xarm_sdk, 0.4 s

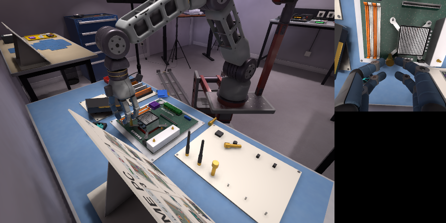R 685 -524 76, 1 -1 -100, 64 77 0, 19, tips 18 -18 147, 18 17 147, -18 18 146, -18 -17 146. Base. Camera 1159 -365 439, -81 -1 -59, -1 100 -1
arm.set_servo_cartesian([684.6, -523.9, 76.5, 179.9, 0.6, 140.1])
arm.set_gripper_position(129)
arm.move_thumb(18.2, -17.9, 146.7)
arm.move_index(18.4, 17.3, 146.8)
arm.move_middle(-18.4, 17.8, 146.3)
arm.move_ring(-18.4, -17.4, 146.4)
base.move(0.0, 0.0, 0.0)

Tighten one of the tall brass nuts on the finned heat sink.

arm.set_servo_cartesian([688.3, -508.9, 76.1, 180.5, 0.5, 192.4])
arm.set_gripper_position(130)
arm.move_thumb(18.2, -18.0, 146.7)
arm.move_index(18.4, 16.5, 146.9)
arm.move_middle(-18.4, 17.6, 147.1)
arm.move_ring(-18.4, -16.8, 146.4)
